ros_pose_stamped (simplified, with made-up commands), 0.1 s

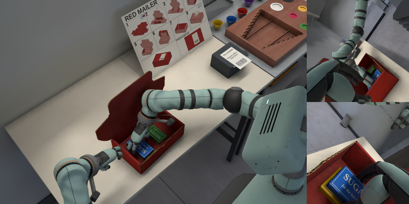R 521 48 32, -1 0 -100, -1 100 0, 50, tips 13 8 105, 18 70 105, 3 70 105. L 488 193 162, 17 -27 -95, 3 96 -26, 31, tips 13 -17 105, 18 -61 105, 4 -61 105. Base. Camera 55 438 1116, 42 -42 -80, -72 -70 -1
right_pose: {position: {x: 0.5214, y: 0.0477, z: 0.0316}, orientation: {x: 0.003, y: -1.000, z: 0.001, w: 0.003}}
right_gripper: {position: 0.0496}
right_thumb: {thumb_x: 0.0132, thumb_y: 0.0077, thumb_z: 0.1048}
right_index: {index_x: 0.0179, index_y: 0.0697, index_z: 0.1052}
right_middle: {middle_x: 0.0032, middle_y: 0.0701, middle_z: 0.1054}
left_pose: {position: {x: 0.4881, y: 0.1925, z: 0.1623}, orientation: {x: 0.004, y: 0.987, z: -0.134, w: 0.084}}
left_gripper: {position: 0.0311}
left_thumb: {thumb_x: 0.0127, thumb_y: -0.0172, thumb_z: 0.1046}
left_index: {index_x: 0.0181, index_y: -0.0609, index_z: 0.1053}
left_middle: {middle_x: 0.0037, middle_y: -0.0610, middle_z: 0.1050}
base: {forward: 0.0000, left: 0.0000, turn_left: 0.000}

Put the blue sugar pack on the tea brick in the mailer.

right_pose: {position: {x: 0.5216, y: 0.0474, z: 0.0320}, orientation: {x: 0.002, y: -1.000, z: 0.001, w: 0.002}}
right_gripper: {position: 0.0515}
right_thumb: {thumb_x: 0.0132, thumb_y: 0.0061, thumb_z: 0.1048}
right_index: {index_x: 0.0179, index_y: 0.0705, index_z: 0.1051}
right_middle: {middle_x: 0.0032, middle_y: 0.0708, middle_z: 0.1053}
left_pose: {position: {x: 0.4881, y: 0.1926, z: 0.1622}, orientation: {x: 0.004, y: 0.987, z: -0.134, w: 0.084}}
left_gripper: {position: 0.0313}
left_thumb: {thumb_x: 0.0126, thumb_y: -0.0174, thumb_z: 0.1046}
left_middle: {middle_x: 0.0037, middle_y: -0.0618, middle_z: 0.1053}
base: {forward: 0.0001, left: -0.0001, turn_left: 0.000}
